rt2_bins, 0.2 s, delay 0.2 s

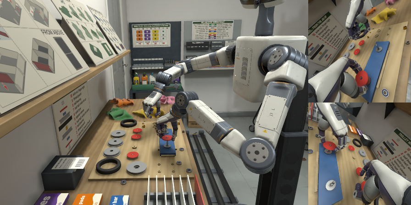R 534 -108 106, 2 4 -100, 72 70 4, 13, tips 17 27 107, 18 66 107, 7 44 74, -10 41 65, -22 40 58. L 473 67 81, 0 0 -100, -77 64 0, 44, tips 16 -19 124, 23 -77 125, 6 -77 125, -10 -43 56, -22 -42 51. Base. Camera 550 966 522, -2 -96 -29, -100 3 -2

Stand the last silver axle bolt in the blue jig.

0 148 120 117 126 130 106 221 128 128 128 128 128 128 128 128 128 128 128 128 129 128 129 128 128 128 128 128 128 179 128 128 128 128 128 128 128 128 128 128 128 128 128 128 128 128 128 128
